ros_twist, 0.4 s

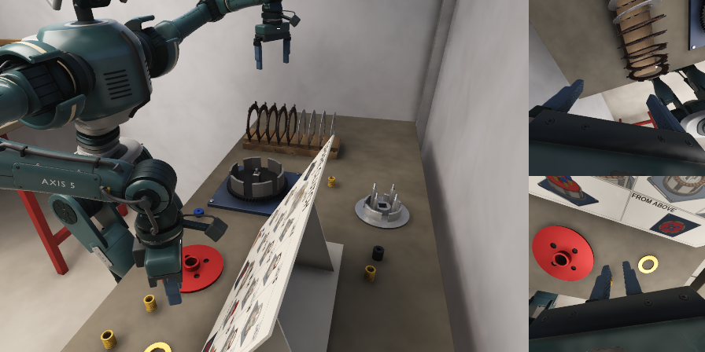R 449 -428 71, -1 -1 -100, 48 -88 1, 22. L 403 379 261, 0 0 -100, -54 -84 0, 110. Base. Camera 719 -756 531, -26 81 -52, 96 29 -3

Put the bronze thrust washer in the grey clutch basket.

right_twist: {linear: {x: -0.008, y: -0.139, z: -0.042}, angular: {x: 0.01, y: 0.02, z: 0.00}}
right_gripper: {position: 0.066}
left_twist: {linear: {x: 0.000, y: 0.000, z: 0.000}, angular: {x: 0.00, y: 0.00, z: 0.00}}
left_gripper: {position: 0.110}
cmd_vel: {linear: {x: 0.000, y: 0.000}, angular: {z: 0.000}}
